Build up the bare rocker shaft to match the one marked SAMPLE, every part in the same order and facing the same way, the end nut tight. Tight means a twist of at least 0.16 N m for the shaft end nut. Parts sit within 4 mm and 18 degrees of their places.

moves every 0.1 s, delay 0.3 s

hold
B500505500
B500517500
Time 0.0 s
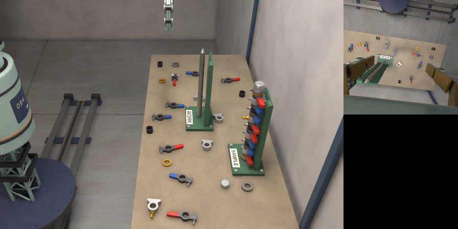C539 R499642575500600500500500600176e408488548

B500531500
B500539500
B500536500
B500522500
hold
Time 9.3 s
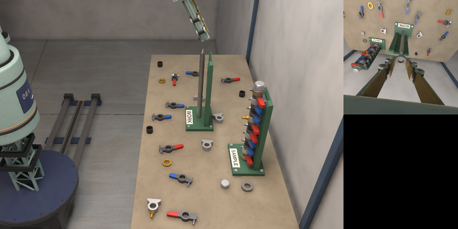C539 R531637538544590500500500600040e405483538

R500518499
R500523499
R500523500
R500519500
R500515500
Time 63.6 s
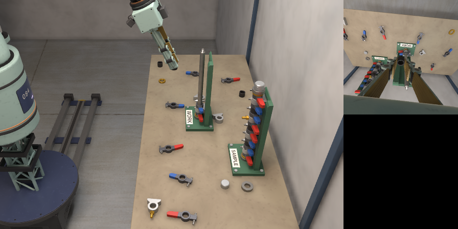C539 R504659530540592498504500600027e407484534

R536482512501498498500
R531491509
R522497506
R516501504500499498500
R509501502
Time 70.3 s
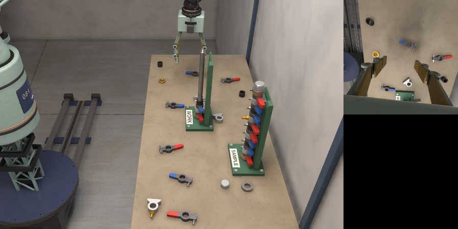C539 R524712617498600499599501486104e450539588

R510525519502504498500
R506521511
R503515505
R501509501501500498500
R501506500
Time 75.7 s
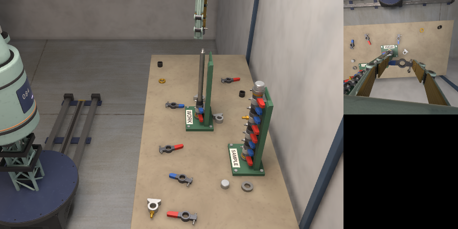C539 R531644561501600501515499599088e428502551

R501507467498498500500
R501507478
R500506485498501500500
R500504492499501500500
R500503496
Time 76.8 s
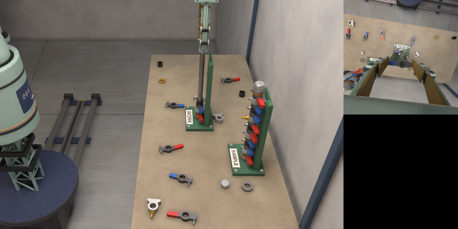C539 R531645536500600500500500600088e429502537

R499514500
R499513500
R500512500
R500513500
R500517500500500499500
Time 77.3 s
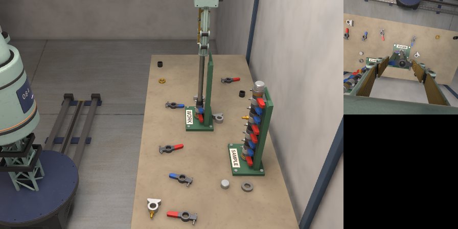C539 R531650536500600500500500600088e431503537

R500525500500500497500
R499532500500500493500
R499538500500500487500
R498538500500500482500
R498537500500500480500
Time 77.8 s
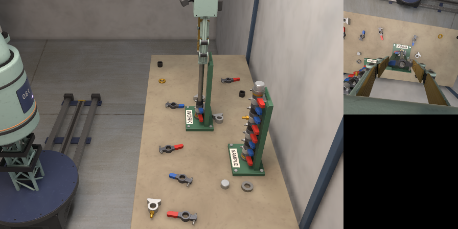C539 R531659536501600500500500600088e434506537

R498538500500500481500
R498540500500500484500
R499544500500500489500
R500545500500500495500
R500543500
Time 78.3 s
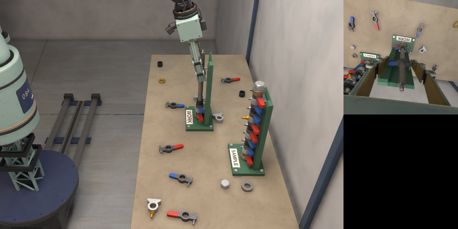C539 R530679536528596500500500600088e433506537

R500536500500500500500
R500529500
R500522500
R500515499
R500510499
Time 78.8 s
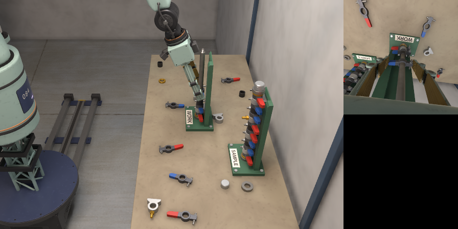C539 R530702536538593499500501600088e445518537

R500505500
R500502500500500499510
R500502500500500500507
hold
hold
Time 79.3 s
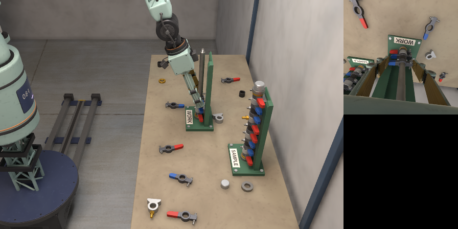C539 R530709536538593500500500600088e449524537

hold
hold
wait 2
R495498500500500502500
R488495500500500504500
R480490500500500508500
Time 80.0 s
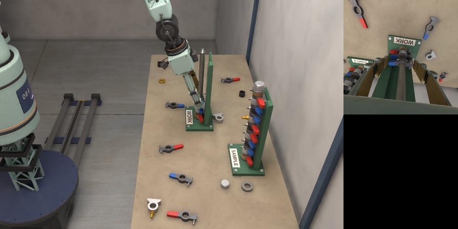C539 R530710536538593500500500600095e450524537

R473488500500500511460
R470486502500499511460
R468486504500495509460
R468486512500488509467
R468488519499479511500
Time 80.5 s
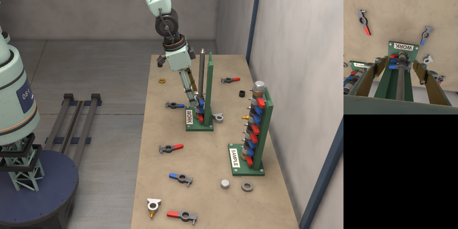C539 R522707536529596500500501600095e446520537

R471489526498471511500
R475491529497464511500
R481493533496461510500
R489496536496460508500
R496500537497460506500
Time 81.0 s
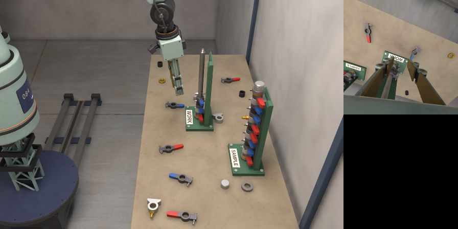C539 R506700543514599503472501596052e439512540

R502503537497461504500
R509506536498461503500
R515508534500461501500
R524513526501461500500
R531516520501461500500
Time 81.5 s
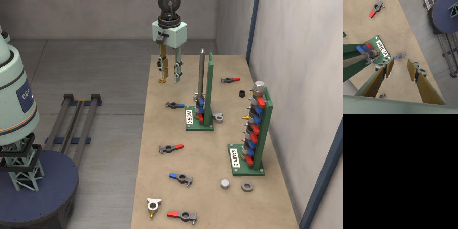C539 R501698561501600500416501554052e439513554

R537519512501460500500
R539520506502461499500
R538519501502463499500
R536520499501466498500
R533523498501472498500
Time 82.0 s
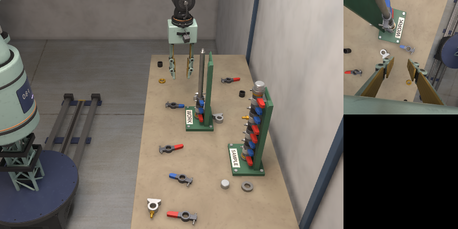C539 R514705574499600498401499484052e448524562

R529524497501479498500
R524526497501486497500
R517525498500492497500
R510521499
R506516499
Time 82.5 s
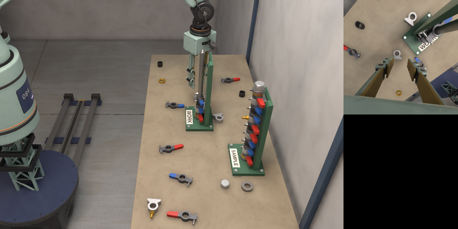C539 R532716574498600500426498433052e459541562

R502509499
R501505499
hold
hold
hold
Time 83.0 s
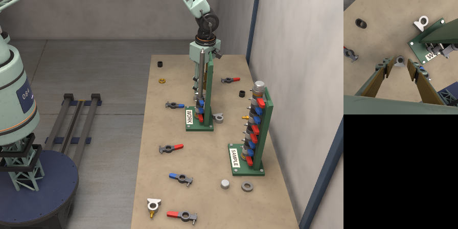C539 R537726574499600499431499428052e464550562

R500504500
R500510501
R500516501
R500518500
R500515500
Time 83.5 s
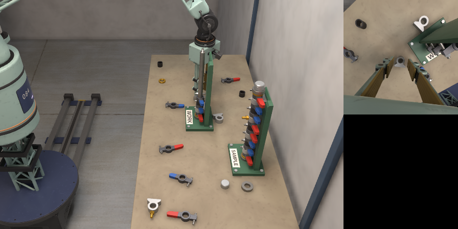C539 R537727573500600500430500428052e464550562

R500510500
R500506500
R500504500
hold
R500500500500500500478
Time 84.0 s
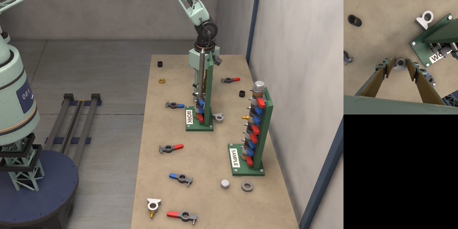C539 R537734574500600499430500428052e466556563

hold
hold
hold
hold
hold
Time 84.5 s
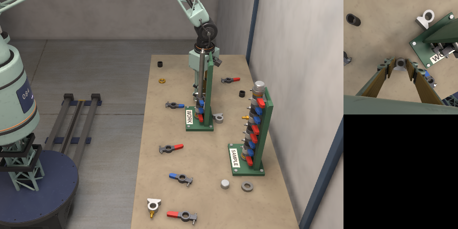C539 R537735574500600499430500428037e467557563

R500494500500500500493
R500486500
R500471500500501500500
R500460500500504501504
R500448500500512501500
R500443500500521501500
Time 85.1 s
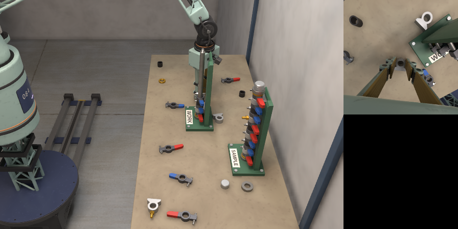C539 R537732574501600500430500428035e466555562

R500441500500530501500
R500443500500536501500
R500445500501539502500
R500445500501539502500
R501445500500539502500
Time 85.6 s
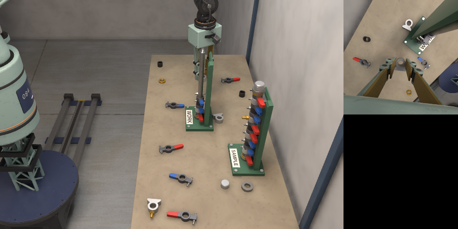C539 R537704574502600500410502457035e456536561

R500446499500539501500
R499446497500539501500
R499447493500539501500
R499449488500539502500
R498453483500538502500
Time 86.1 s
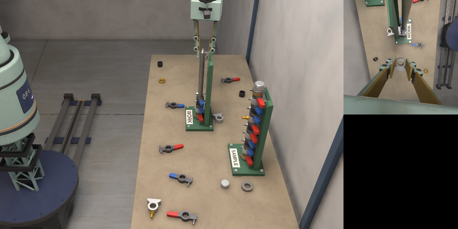C539 R537675573501600500404501526035e445520559

R496457477500539501500
R495463471500538501500
R494472466500536501500
R494480464500532501500
R494488464500526501500
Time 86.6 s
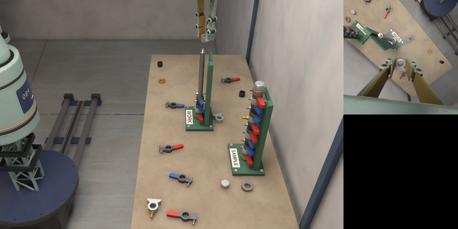C539 R536650565501600500445501583035e435508553

R494493465500521501500
R495498468499515500500
R495500473499510500500
R496500480499506500500
R498500486499503500500
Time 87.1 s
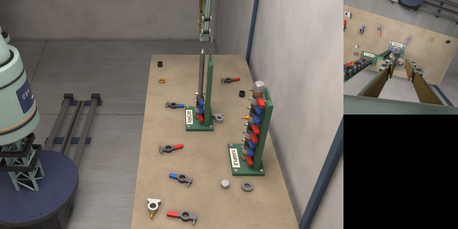C539 R533643546500600501492499600035e429502543

R499501491
R499501495499501500500
hold
hold
hold
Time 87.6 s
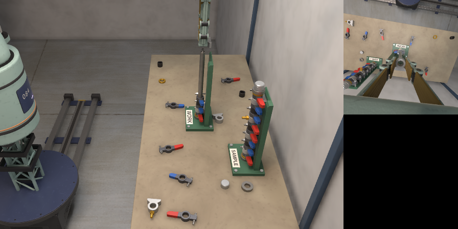C539 R531643538500600500499500600035e428501538

R500503500
R500508500
R500513500
R500515501
R500514501
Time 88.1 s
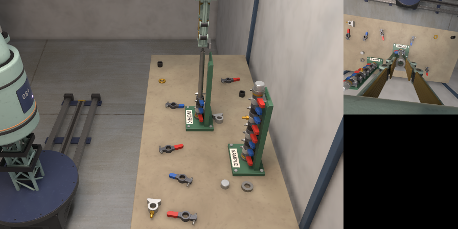C539 R531644538500600500500500600035e428501538

R500512500
R500512500
R500515500
R499523500500500498500
R499530500500500495500
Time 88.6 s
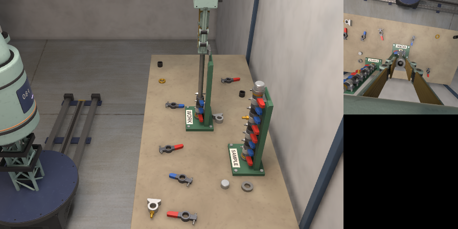C539 R531651538500600500500500600035e431503538

R499536500500500489500
R498539500500500484500
R497539500500500480500
R497537500500500480500
R498537500500500483500
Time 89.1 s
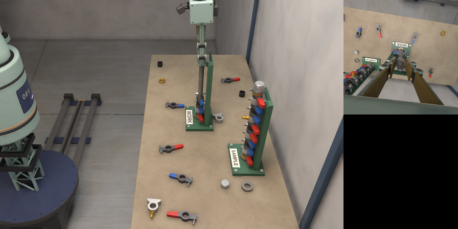C539 R531666538509600500500500600035e433506538

R499541500500500488500
R500542500500500493500
R500540500500500497500
R500533500
R500526500
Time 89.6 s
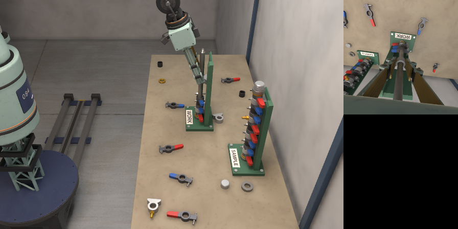C539 R530687538537593500500500600035e435507538

R500518500
R499512500
R499509500500500499500
R500505500
R500502500500500500510
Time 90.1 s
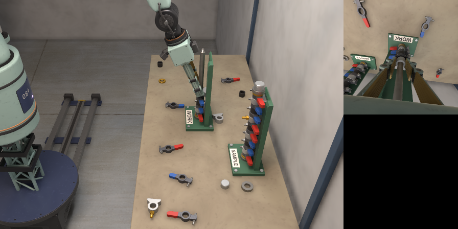C539 R530701538538593500500500600035e444517538

R500501499500500501508
hold
R500500500
hold
hold
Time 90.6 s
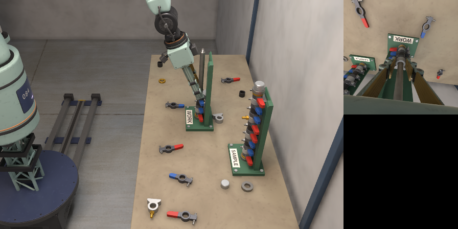C539 R530704538538592500500500600043e446519538

R495498500500500502500
R489495500500500504500
R481491500500500508500
R475489500500500511540
R472489500500498509540
R473490499500496506540
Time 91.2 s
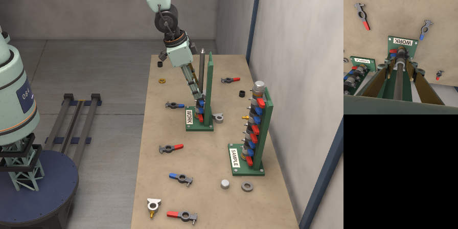C539 R527702538535594500500500600043e445518538

R479496491500493504540
R485503484500489504540
R490507481500485504540
R492507481500482504532
R493508480499478504500
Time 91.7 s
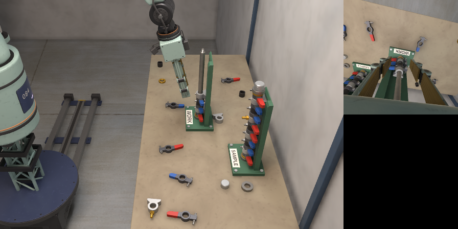C539 R514698535524597501492501600077e439511536

R493510477499474504500
R492512473498469504500
R492514469498465504500
R492515467497463504500
R492516466496462504500
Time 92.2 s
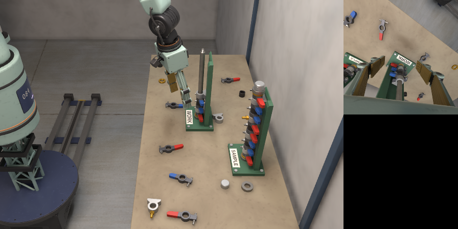C539 R510702524516598508454500589116e441514526

R492516467495462503500
R492517466494462502500
R493518468494463502500
R494518471494466501500
R495519475494470500500
